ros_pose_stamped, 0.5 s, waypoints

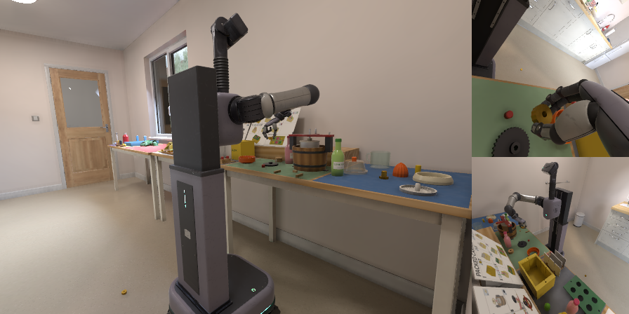R 423 37 916, 0 0 -100, -71 71 1, 22, tips 13 21 105, 20 57 106, 5 55 105, -8 36 47. Base. Camera -587 -796 998, 66 74 -15, 74 -67 -3
pose: {position: {x: 0.4230, y: 0.0372, z: 0.9164}, orientation: {x: 0.381, y: -0.924, z: -0.003, w: 0.000}}
gripper: {position: 0.0219}
thumb: {thumb_x: 0.0131, thumb_y: 0.0215, thumb_z: 0.1049}
index: {index_x: 0.0197, index_y: 0.0573, index_z: 0.1057}
middle: {middle_x: 0.0051, middle_y: 0.0547, middle_z: 0.1049}
ring: {ring_x: -0.0084, ring_y: 0.0361, ring_z: 0.0468}
base: {forward: 0.0000, left: 0.0000, turn_left: 0.000}

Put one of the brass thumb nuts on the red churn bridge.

pose: {position: {x: 0.5165, y: -0.0440, z: 0.9797}, orientation: {x: 0.410, y: -0.912, z: -0.001, w: 0.000}}
gripper: {position: 0.0077}
thumb: {thumb_x: 0.0149, thumb_y: 0.0403, thumb_z: 0.0997}
index: {index_x: 0.0182, index_y: 0.0464, index_z: 0.1028}
middle: {middle_x: 0.0050, middle_y: 0.0473, middle_z: 0.1024}
ring: {ring_x: -0.0083, ring_y: 0.0357, ring_z: 0.0471}
base: {forward: 0.0001, left: 0.0001, turn_left: 0.000}
